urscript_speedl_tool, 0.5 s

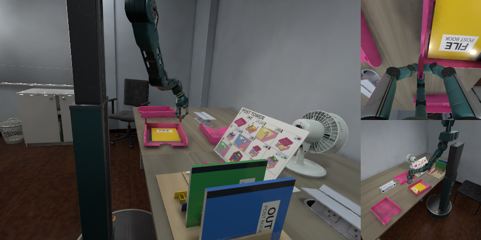R 25 342 1297, -1 98 21, -95 -8 29, 11, tips 0 -13 153, 11 6 151, -13 7 153. Base. Camera 1211, 2 27 96, 100 -7 0

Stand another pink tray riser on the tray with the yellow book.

speedl(in_tool([0.003, -0.001, 0.023, 0.00, 0.00, 0.00]), a=5)
rq_move(255)
set_thumb([0.000, 0.000, 0.000])
set_index([0.000, 0.000, 0.000])
set_middle([0.000, 0.000, 0.000])
set_base([0.000, 0.000, 0.000])
